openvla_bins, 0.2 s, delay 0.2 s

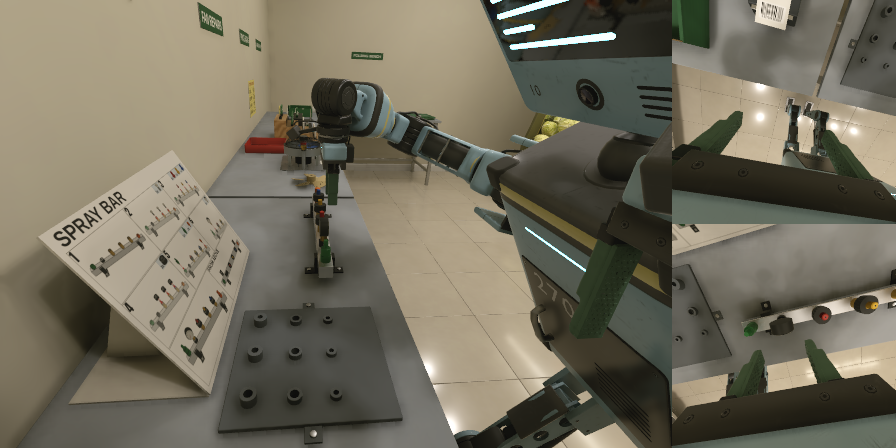R -11 -68 759, -4 90 43, -10 -43 90, 57. L 187 94 182, -3 91 42, -10 -42 90, 110. Base. Camera 1303, 4 -91 -42

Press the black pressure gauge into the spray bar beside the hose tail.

131 125 127 128 128 128 133 128 128 128 128 128 128 255 128 128 128
